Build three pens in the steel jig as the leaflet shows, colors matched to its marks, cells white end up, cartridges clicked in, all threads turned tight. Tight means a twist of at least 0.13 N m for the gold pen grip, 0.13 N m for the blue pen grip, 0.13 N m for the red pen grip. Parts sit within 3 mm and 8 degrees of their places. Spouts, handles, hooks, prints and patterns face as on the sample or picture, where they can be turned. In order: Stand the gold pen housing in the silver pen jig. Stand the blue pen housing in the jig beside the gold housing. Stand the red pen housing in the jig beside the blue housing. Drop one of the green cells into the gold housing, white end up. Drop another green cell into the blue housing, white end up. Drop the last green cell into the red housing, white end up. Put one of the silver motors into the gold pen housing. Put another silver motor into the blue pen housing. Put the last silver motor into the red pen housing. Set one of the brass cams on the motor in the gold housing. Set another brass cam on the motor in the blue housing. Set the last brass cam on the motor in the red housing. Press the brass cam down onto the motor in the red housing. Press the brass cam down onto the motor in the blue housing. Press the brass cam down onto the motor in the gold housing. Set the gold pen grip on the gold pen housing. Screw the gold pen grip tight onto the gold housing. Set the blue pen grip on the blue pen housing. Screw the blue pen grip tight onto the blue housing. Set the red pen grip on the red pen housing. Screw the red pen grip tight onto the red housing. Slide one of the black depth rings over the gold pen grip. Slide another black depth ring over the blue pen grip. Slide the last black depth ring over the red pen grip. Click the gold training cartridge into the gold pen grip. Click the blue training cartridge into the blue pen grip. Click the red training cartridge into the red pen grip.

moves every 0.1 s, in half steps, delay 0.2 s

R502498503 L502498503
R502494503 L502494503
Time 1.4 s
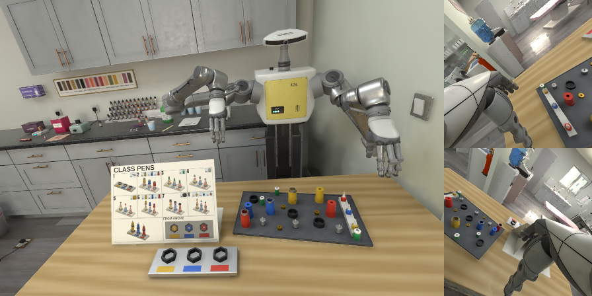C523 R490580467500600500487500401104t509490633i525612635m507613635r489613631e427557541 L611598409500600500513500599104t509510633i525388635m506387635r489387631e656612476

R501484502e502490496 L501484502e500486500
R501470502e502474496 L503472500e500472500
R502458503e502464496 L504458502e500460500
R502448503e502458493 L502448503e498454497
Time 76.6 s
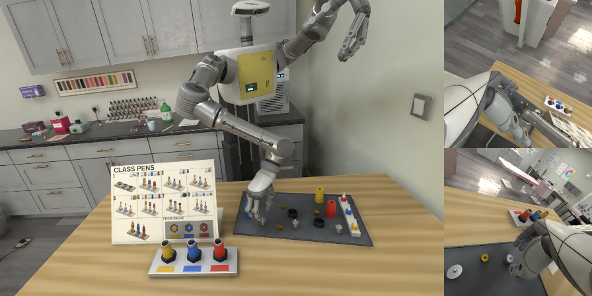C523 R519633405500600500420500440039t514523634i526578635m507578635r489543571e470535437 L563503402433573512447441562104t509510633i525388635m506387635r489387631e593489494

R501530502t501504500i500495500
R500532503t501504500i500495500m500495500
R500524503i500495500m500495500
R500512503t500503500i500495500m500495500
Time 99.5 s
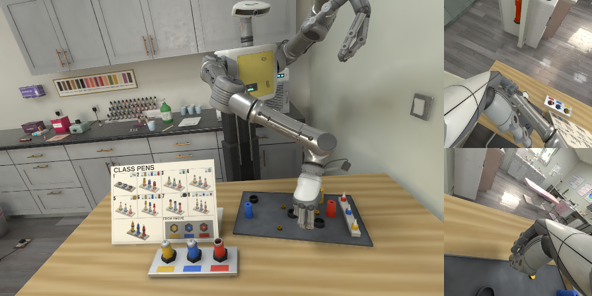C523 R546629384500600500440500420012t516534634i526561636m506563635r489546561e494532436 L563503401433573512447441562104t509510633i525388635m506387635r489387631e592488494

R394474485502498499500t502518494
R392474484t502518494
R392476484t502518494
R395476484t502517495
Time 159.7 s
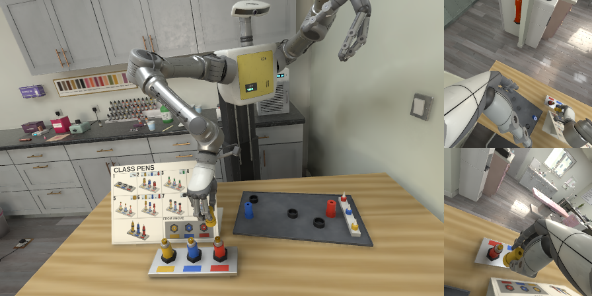C523 R468609381500600500461500408020t515531634i526566635m507567635r489547560e429505453 L563502401433573512447441562104t509510633i525388635m506387635r489387631e592488494

R390488481t500519494
R401506482t500519494
R416522486500502500500t500519494
R447532493t500519494
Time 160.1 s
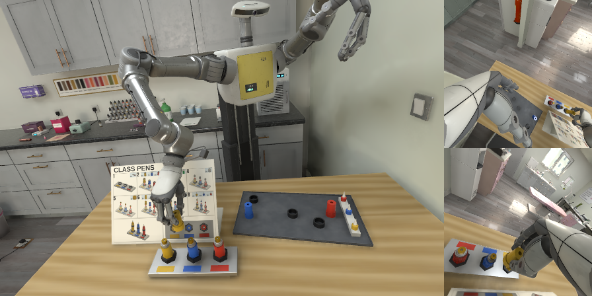C523 R448608377500600500461500408020t515531634i526566635m507567635r489547560e421504460 L562502402433573512447441562104t509510633i525388635m506387635r489387631e592488494

R477530500t500519494
R497518502t500519494
Rt500519494
Rt500519494
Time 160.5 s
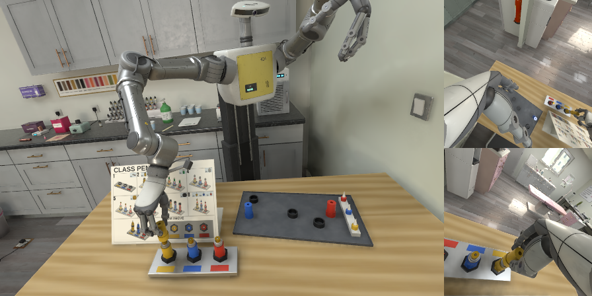C523 R440614375500600500460500408020t515531634i526566635m507567635r489547560e420507459 L563503401433573512447441561104t509510633i525388635m506387635r489387631e592488494

Rt500519494
R501498504t500519494
R498506501507500500500t500519494
R498512494515500496500t500519494
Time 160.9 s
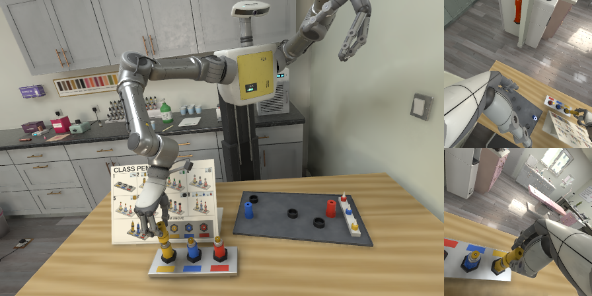C523 R440614375500600500460500408020t515531634i526566635m507567635r489547560e420507459 L563502402433573512447441562104t509510633i525388635m506387635r489387631e592488494

R497514490516500495500t500519494e523522477
R496512491515500494500t500519494e520524480
R499506496t500519494
R500502503502502499500t500519494
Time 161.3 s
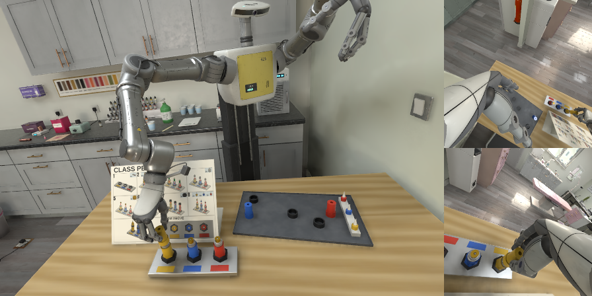C523 R440618373503599511460512409020t515531634i526566635m507567635r489547560e423511456 L563502401433573512447441562104t509510633i525388635m506387635r489387631e592488494

R503498508500512500500t500519494
R504498509500522503500t500519494
R504498509496526505500t500519494
R506500511493528508500t500519494
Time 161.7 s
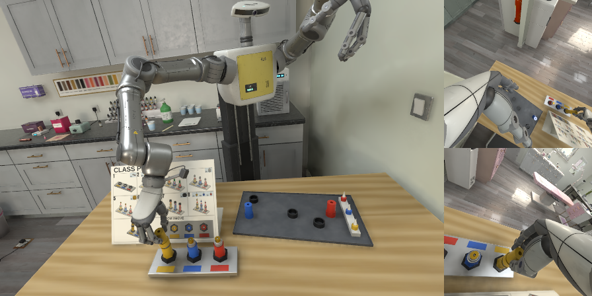C523 R440619374505599512453513413020t515531634i526566635m507567635r489547560e425511455 L563502402433573512447441562104t509510633i525388635m506387635r489387631e592488494

R504502512486530511500t500519494
R504504512481534512500t500519494
R504502509486554508500t499519494
R500500507494578505500t499519494
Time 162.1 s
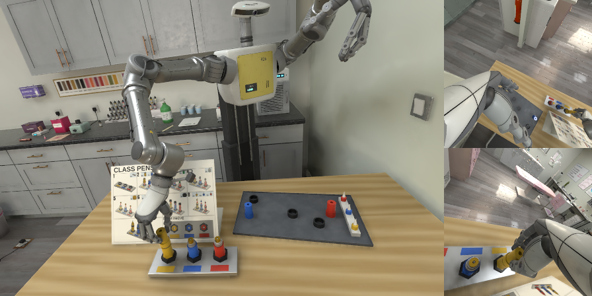C523 R440620375500600502434502425020t515531634i526566635m507567635r489547560e428510453 L563502401433573512447441562104t509510633i525388635m506387635r489387631e592488494

R501498504500592503500t499519494
R500498503501594502500t499519494
R500498503503594500500t499519494
R499498506503594500500t499519494
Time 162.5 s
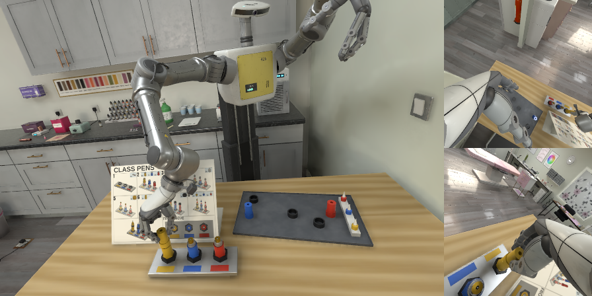C523 R440620375499600500403499476020t515530634i526566635m507567635r489547560e438516446 L563502401433573512447441562104t509510633i525388635m506387635r489387631e592488494

R500498507500594500500t499519494
R502498506500588500500t499519494
R501498504500556500500t499519494
Rt499519494
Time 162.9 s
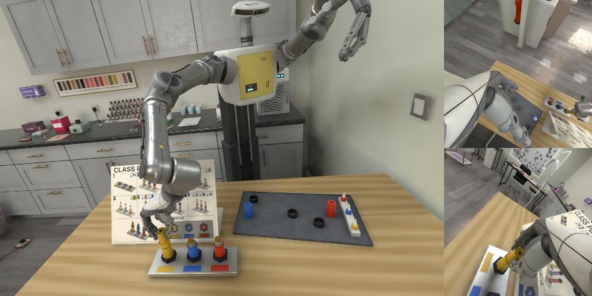C523 R440620375500600501409499541020t515530634i526566635m507567635r489547560e451529440 L563502401433573512447441562104t509510633i525388635m506387635r489387631e592488494

Rt499519494
Rt499519494
R501498504t499515496i498493498m500493498
R501498504500502500500t500505499i499498499m500498499
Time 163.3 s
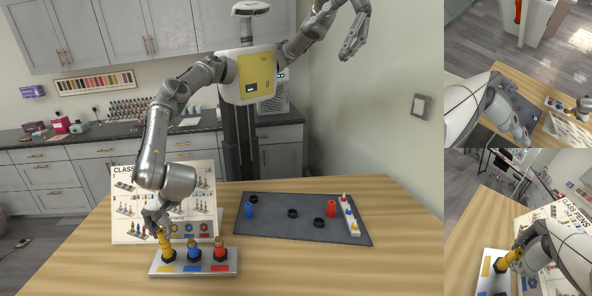C523 R440620375500600501413499549020t515530634i526566635m507567635r489547560e454531440 L563502402433573512447441562104t509510633i525388635m506387635r489387631e592488494

R502498506500506500500t500499500i500501500m500501500
hold
Ri500501500m500501500
Rt500499500i500501500
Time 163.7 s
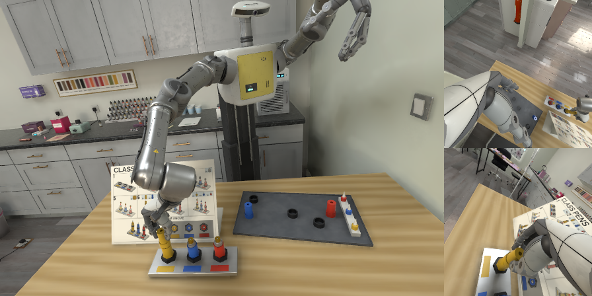C523 R440620375500600501414499552023t515529634i526567635m507568635r489547560e454532440 L563502401433573512447441562104t509510633i525388635m506387635r489387631e592488494

R501498504500492500500t500497500i500503500m500503500
R500498503500458500500t499497500i500503500m500503500
R501496504498420501500e451436512
R499494506498396501500t500501500i500503500m500503500r500498505
